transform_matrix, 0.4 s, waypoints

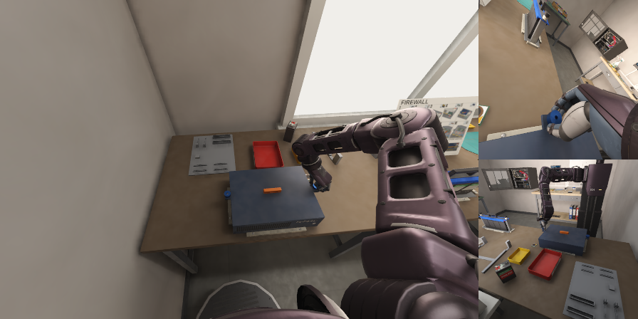R 416 -393 103, 0 0 -100, -73 -68 0, 18, tips 12 23 104, 19 54 105, 5 54 105, -8 34 48, -18 34 44. Base. Head -12 48. Camera 128 -19 661, 65 -14 -74, -21 -98 0
matrix: 0.682 -0.731 -0.005 0.416 -0.731 -0.682 0.001 -0.393 -0.004 0.003 -1.000 0.103; gripper: 0.018; thumb: 0.012 0.023 0.104; index: 0.019 0.054 0.105; middle: 0.005 0.054 0.105; ring: -0.008 0.034 0.048; little: -0.018 0.034 0.044
base: 0.000 0.000 0.000
head: -0.211 0.837

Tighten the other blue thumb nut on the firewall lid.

matrix: 0.869 -0.495 -0.001 0.417 -0.495 -0.869 0.001 -0.395 -0.001 0.000 -1.000 0.103; gripper: 0.020; thumb: 0.012 0.022 0.104; index: 0.019 0.056 0.105; middle: 0.005 0.056 0.105
head: -0.208 0.847
